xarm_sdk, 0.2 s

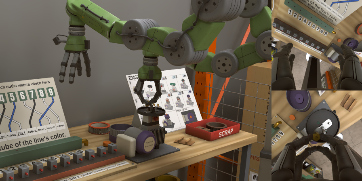R 443 -192 214, 0 0 -100, -86 -51 0, 14, tips 19 -16 146, 18 14 146, -18 6 143, -18 -6 143. L 628 51 329, 0 0 -100, 14 -99 0, 126, tips 18 74 147, 18 -74 147, -18 -74 147, -18 74 147. Base. Camera -260 1416 635, 42 -88 -21, -90 -44 5
right.set_servo_cartesian([443.4, -192.3, 213.9, -179.7, 0.1, -59.2])
right.set_gripper_position(94)
right.move_thumb(18.6, -15.7, 145.9)
right.move_index(18.4, 14.2, 145.9)
right.move_middle(-18.4, 5.8, 142.6)
right.move_ring(-18.4, -5.6, 142.7)
left.set_servo_cartesian([628.2, 51.0, 329.1, -179.8, -0.2, 8.1])
left.set_gripper_position(850)
left.move_thumb(18.4, 74.0, 146.6)
left.move_index(18.4, -74.1, 146.5)
left.move_middle(-18.4, -74.1, 146.5)
left.move_ring(-18.4, 74.1, 146.5)
base.move(0.0, 0.0, 0.0)

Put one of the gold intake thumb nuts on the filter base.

right.set_servo_cartesian([442.5, -192.2, 210.2, -179.7, 0.0, -59.3])
right.set_gripper_position(1)
right.move_thumb(18.6, -2.3, 140.4)
right.move_index(18.4, -4.7, 137.9)
right.move_middle(-18.4, -4.0, 138.1)
right.move_ring(-18.4, 4.3, 138.2)
left.set_servo_cartesian([628.0, 51.1, 329.3, -179.8, -0.2, 8.2])
